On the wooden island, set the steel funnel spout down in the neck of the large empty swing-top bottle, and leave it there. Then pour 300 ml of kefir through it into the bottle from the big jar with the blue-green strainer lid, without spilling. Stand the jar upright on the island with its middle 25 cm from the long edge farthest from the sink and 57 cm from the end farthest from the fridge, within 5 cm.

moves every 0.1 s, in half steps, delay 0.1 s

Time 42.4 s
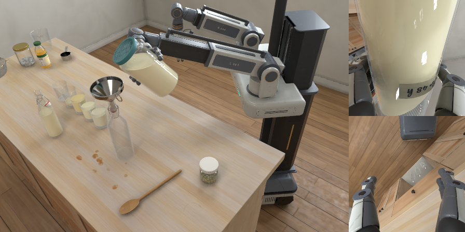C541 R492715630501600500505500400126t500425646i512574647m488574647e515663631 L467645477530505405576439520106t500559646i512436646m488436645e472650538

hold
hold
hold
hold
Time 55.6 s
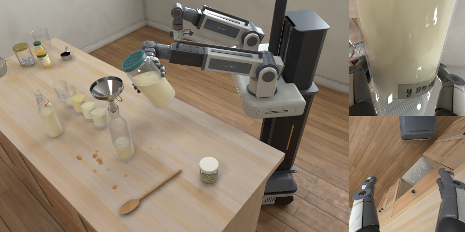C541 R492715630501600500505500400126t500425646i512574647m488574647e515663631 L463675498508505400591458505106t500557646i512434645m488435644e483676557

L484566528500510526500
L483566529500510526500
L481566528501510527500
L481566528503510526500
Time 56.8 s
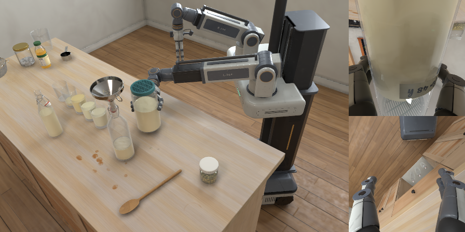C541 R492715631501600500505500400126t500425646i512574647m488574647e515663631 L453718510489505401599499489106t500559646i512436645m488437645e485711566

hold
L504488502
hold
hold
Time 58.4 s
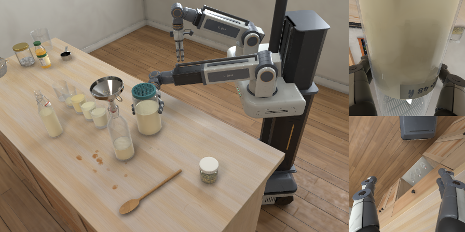C541 R492715631501600500505500400126t500425646i512574647m488574647e515663631 L454721510489505401599500489106t500560646i512437646m488437645e485714566

hold
hold
hold
hold
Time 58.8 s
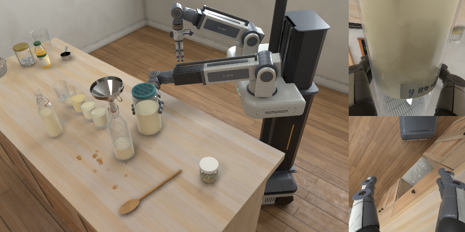C541 R492715631501600500505500400126t500425646i512574647m488574647e515663631 L454721510489506401599500489106t500560646i512437646m488438645e485713566

hold
hold
hold
hold
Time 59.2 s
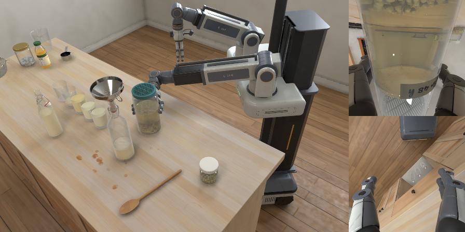C541 R492715631501600500505500400126t500425646i512574647m488574647e515663631 L454721510489506401599500489106t500560646i512437646m488438645e485713566

L503492500502500499500
hold
hold
hold
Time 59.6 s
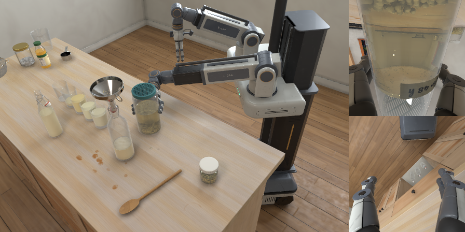C541 R492715631501600500505500400126t500425646i512574647m488574647e515663631 L454721510489506401599499489106t500560646i512437646m488438645e485713566

L503498500498500501500t500476501i500520502m500521502
Lt500495501i500505501m500505501
Lt500501500i500499500m500499500
L503496500t500502500i500498500m500498500
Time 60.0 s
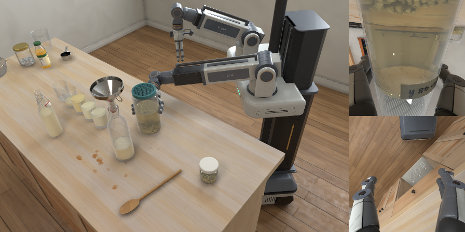C541 R492715631501600500505500400126t500425646i512574647m488574647e515663631 L454721510489505401599500489109t500562645i512436646m488436645e485714566

Lt500502500i500497500m500497500
Lt500504500i500496500m500495500
Lt500511501i500494502m500490501
Lt500509501i500492501m500493502
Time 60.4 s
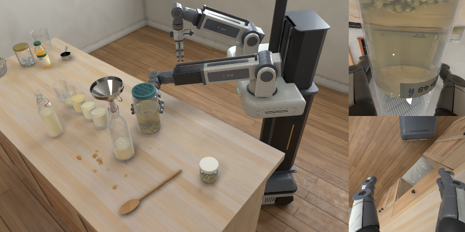C541 R492715631501600500505500400126t500425646i512574647m488574647e515663631 L454721510489505401599500489122t500569646i512430646m488429645e485713566

Lt500506500i500496501
hold
L502498506
L504498527
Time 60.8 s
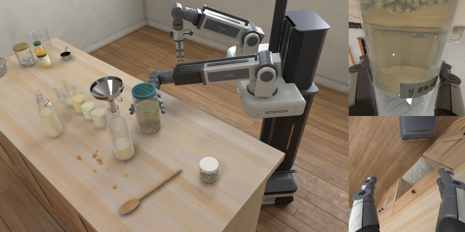C541 R492715631501600500505500400126t500425646i512574647m488574647e515663631 L454721510489506401599500489126t500575646i512426647m488425647e485713567

L506498549
L508496571
L508490581
L509482585
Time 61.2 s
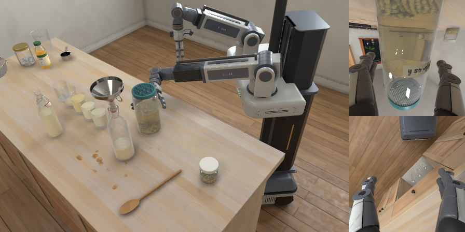C541 R492715631501600500505500400126t500425646i512574647m488574647e515663631 L455720523489506401599500489126t500575646i512426647m488426647e486713577

L510476576
L509476562
L505482545
L503490523498500501500
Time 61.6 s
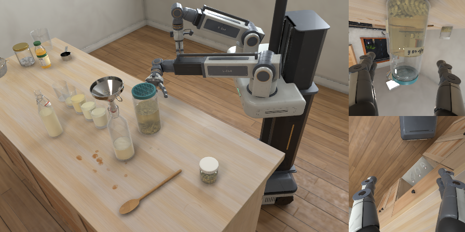C541 R492715631501600500505500400126t500425646i512574647m488574647e515663631 L457717536489506401599500489126t500575646i512426647m488426647e487710588

hold
hold
hold
hold
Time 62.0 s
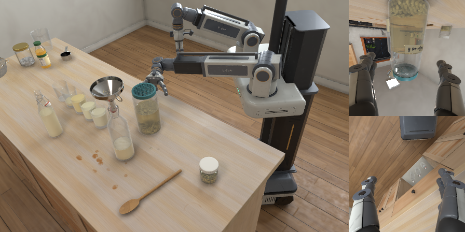C541 R492715631501600500505500400126t500425646i512574647m488574647e515663631 L457716537489505401599500489126t500575646i512426647m488426647e487710589

hold
L499500498
hold
hold
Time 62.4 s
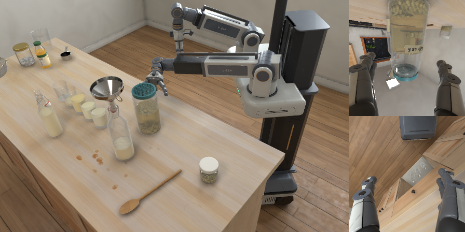C541 R492715631501600500505500400126t500425646i512574647m488574647e515663631 L456717537489505401599500489126t500575646i512426647m488426647e486710589

hold
hold
hold
hold
